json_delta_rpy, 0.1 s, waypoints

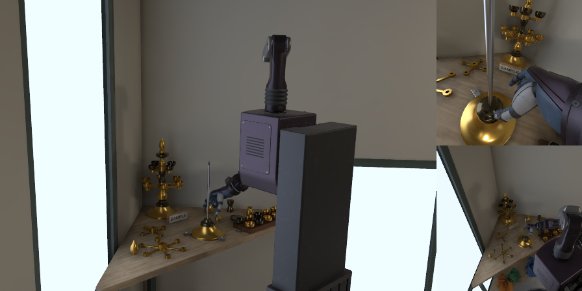R 476 -150 85, 4 50 -86, 100 -6 1, 41, tips 13 3 105, 12 76 106, 5 36 62, -8 34 55, -18 33 50. Base. Camera -804 1033 704, 71 -68 -20, -69 -73 2

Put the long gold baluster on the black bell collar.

{"arm": {"position": {"x": 74.4, "y": -67.0, "z": 5.5}, "rotation": {"roll": -0.3, "pitch": 0.3, "yaw": -13.3}, "grip": 0.44, "thumb": {"thumb_x": 0.0, "thumb_y": 4.0, "thumb_z": 0.0}, "index": {"index_x": 0.0, "index_y": -4.0, "index_z": 0.0}, "middle": {"middle_x": 0.0, "middle_y": 0.2, "middle_z": -0.8}, "ring": {"ring_x": -1.0, "ring_y": 0.0, "ring_z": 0.0}, "little": {"little_x": 0.5, "little_y": 0.1, "little_z": -0.7}}, "base": {"forward": -0.3, "left": 0.1, "turn_left": 0.0}}
